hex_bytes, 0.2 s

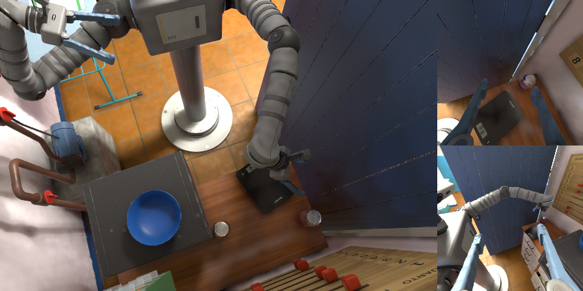R -287 667 510, 91 40 0, 5 -12 -99, 124. L 280 979 193, 63 76 -14, -15 -5 -99, 100. Camera 1255, 0 96 30, 100 0 0

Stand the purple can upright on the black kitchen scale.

8008008008008008000008268C194C6FF89A94F319
